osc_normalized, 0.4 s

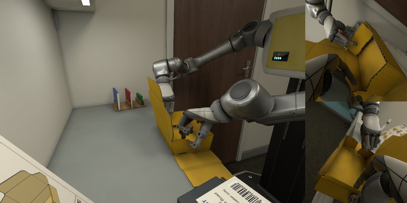R 621 -148 54, 1 4 -100, 24 97 4, 4, tips 17 39 133, 16 71 135, 7 48 71, -11 46 63. L 652 58 50, 43 -7 -90, -14 98 -14, 12, tips 16 -31 122, 18 -71 124, 6 -48 86, -11 -44 71. Base. Camera 892 441 343, -30 -90 -32, -95 32 -2

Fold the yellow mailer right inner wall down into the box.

[-0.002, -0.002, 0.001, 0.000, 0.000, 0.000, 1.00, 0.006, 0.019, -0.016, 0.008, -0.024, -0.016, 0.000, -0.002, -0.007, 0.000, 0.000, -0.007, -0.048, 0.070, 0.236, -0.199, 0.239, 0.208, 0.72, -0.003, 0.018, 0.000, -0.006, -0.014, 0.001, 0.001, 0.013, -0.020, 0.000, 0.000, 0.000, 0.000, 0.000, 0.000]
